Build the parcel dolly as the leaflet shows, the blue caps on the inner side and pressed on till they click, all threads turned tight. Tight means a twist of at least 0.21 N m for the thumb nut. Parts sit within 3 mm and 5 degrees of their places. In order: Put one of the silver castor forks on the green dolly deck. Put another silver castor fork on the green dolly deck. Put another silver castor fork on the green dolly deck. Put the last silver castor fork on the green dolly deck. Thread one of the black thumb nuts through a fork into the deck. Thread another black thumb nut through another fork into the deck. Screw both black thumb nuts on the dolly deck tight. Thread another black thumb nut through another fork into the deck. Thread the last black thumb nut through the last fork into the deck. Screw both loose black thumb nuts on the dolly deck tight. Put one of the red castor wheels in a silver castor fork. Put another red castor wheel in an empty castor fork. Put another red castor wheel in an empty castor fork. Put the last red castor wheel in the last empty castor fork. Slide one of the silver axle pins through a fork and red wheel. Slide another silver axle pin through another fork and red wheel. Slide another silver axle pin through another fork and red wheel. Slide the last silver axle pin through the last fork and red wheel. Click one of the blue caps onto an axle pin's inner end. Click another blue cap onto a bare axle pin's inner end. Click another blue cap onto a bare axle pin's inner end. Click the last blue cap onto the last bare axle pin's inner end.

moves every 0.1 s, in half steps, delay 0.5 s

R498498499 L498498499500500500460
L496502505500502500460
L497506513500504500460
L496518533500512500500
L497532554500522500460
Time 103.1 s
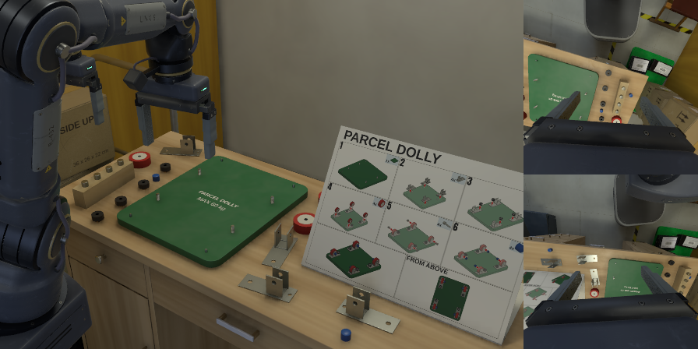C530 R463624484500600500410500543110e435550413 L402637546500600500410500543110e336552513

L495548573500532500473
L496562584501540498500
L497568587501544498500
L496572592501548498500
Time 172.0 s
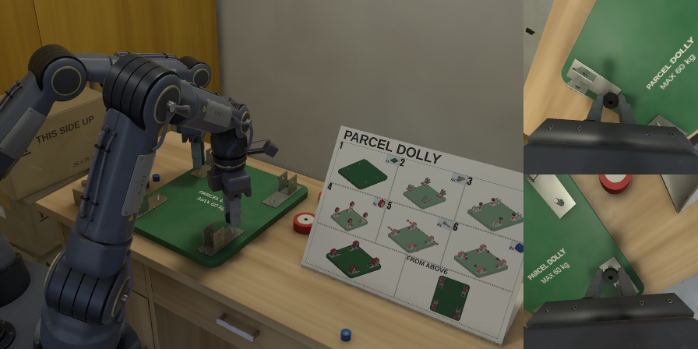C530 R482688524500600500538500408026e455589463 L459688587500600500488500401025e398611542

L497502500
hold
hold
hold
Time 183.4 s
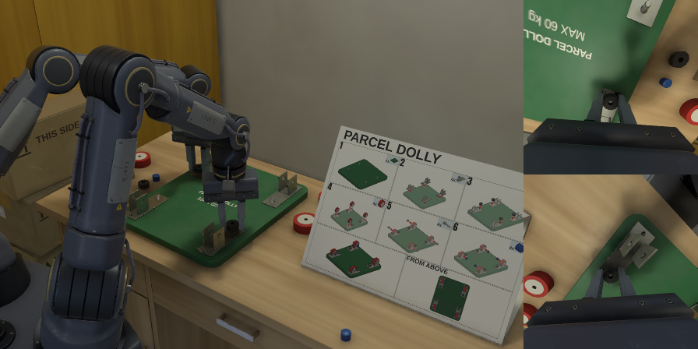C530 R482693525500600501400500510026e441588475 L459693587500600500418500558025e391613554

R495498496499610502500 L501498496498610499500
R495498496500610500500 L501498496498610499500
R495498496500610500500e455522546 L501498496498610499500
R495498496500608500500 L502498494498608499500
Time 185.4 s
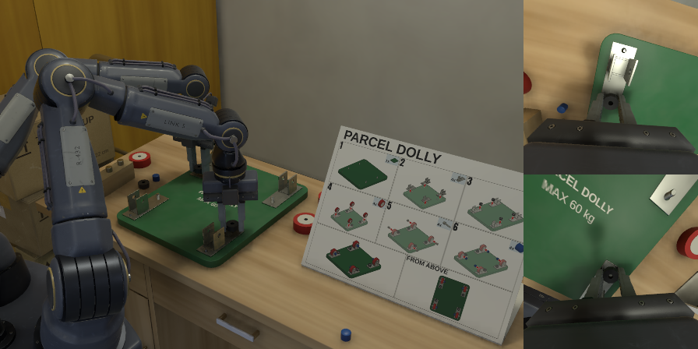C530 R482693524500600500599500484026e410608507 L459693587500600500578500438025e384622569

R498498499500500500510 L497496495499500502510
R498498499500500500508 L497496495499500502509
hold
L500498497500498500500
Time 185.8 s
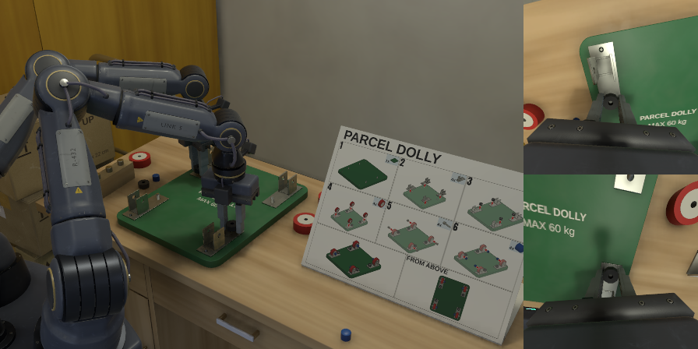C530 R482693524500600500592500462026e409610508 L459693587501600501561500421025e383623570

R500498500500496500500 L501500498500494500500
R500498497500476500500 L501500498500476500500
R500498497500450500500e512484489 L498498499500450500500
R498498499500422500500 L498498499500422500500
R498500499500404500500 L498500499500402500500
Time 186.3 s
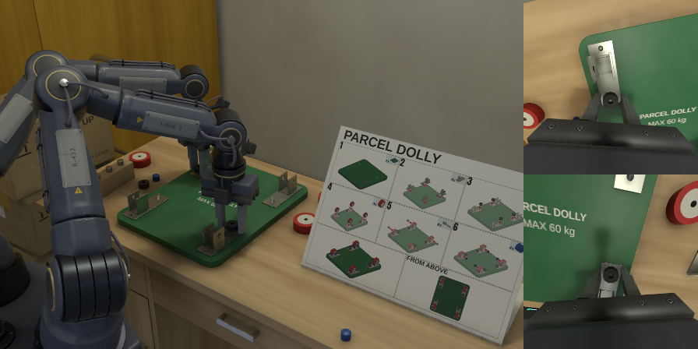C530 R482693524500600500592500462036e409610509 L459693587500600500561500421034e383623569

R500500497500394500500 L498500499500394500500
R500498497500390500500 L498498499500390500500e506492489
R500498500500390500500 L498498499500390500500
R500498500500390500500e537470463 L498498499500390500500
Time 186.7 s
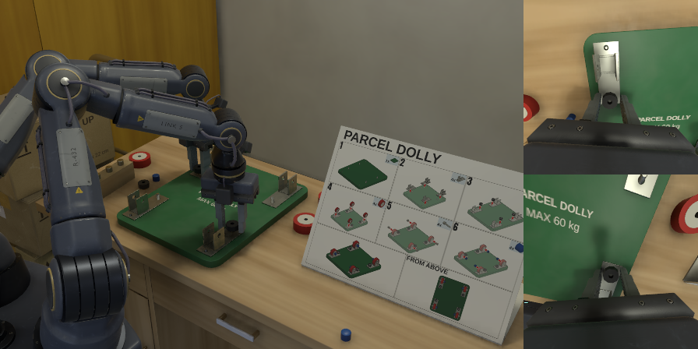C530 R482693524500600500599500485034e411606506 L459693587500600500578500438034e384622568

R498498499500390500500 L500498497500390500500
R498498499500390500500 L498498499500390500500
R498498499500392500500 L498498499500392500500
R500498500500390500500 L498498499500390500500
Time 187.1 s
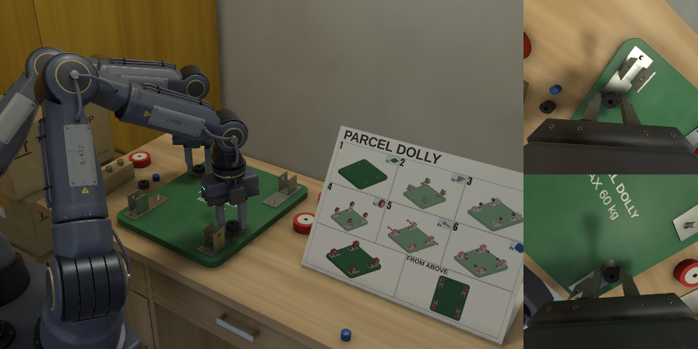C530 R482693524500600500583500557034e418598497 L459693587500600500600500508034e385619566

R498498499500392500500e539486467 L500498497500392500500
R498498499500392500500 L498500499500392500500
R498500499500390500500 L498498499500390500500
R498500499500392500500 L498498499500390500500
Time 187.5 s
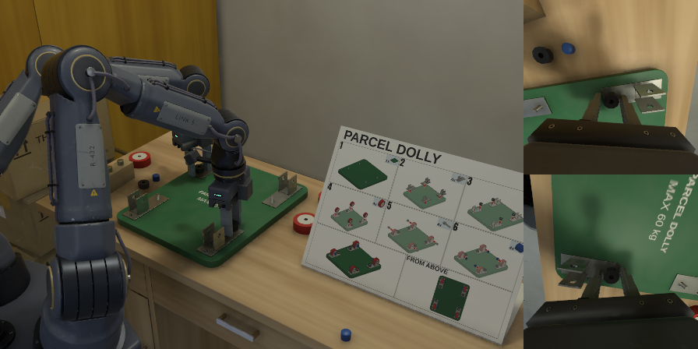C530 R482693524500600500518500598034e426592488 L459693587500600500565500576034e387616562

R498498499500392500500 L500498500500390500500
R498498499500390500500e533498475 L500498500498390499500
R498498499500392500500 L498500499498392499500
R498498499500390500500 L498498499500390500500
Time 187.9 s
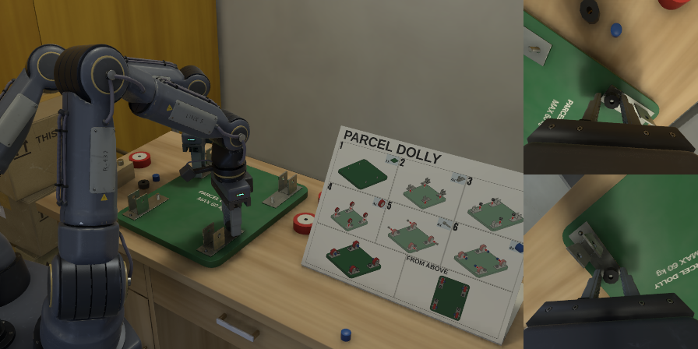C530 R482693524500600500444500583034e435589481 L459694587500600500493500600034e389614558

R498498499500394500500 L498498499500392500500
R498500499500390500500 L498498499500390500500
R498500499500390500500e523502488 L497500497500390500500
R498498499500392500500 L498500499500390500500
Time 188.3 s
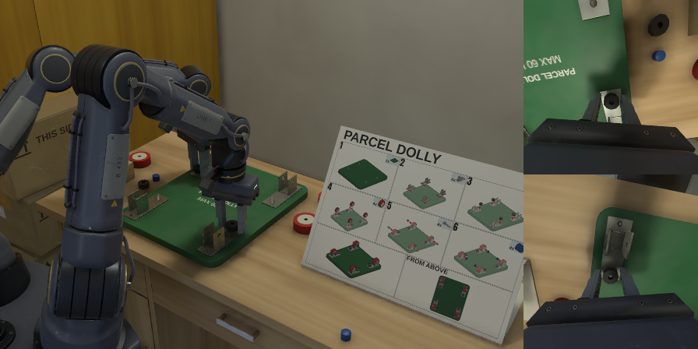C530 R482694524500600500402500519034e442588475 L460693587501600500424501565034e391613554

R498498499500390500500 L498500499500390500500
R498498499501392498500 L497498500500392500500
R498498499501392498500 L498498499500392500500
R497498500500392500500 L498498499500392500500
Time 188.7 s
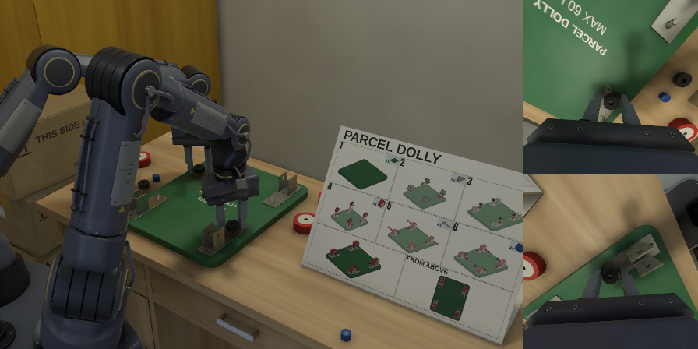C530 R482694524500600500416500445034e448589470 L459693587500600500400500494034e394612549

R500500500500410500500 L500500500500410500500
R500500500500434500488 L498498499500434500487
R498498499500462500500 L497498500500462500500
R497498500500486500500 L497498500500486500500
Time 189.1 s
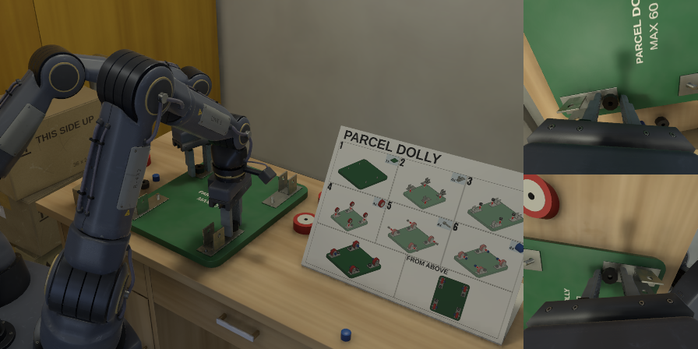C530 R482693524500600500479500402034e453589467 L459694587500600500433500425034e397611544

L498500499
hold
hold
R498498499500504500495 L498500496500504500500
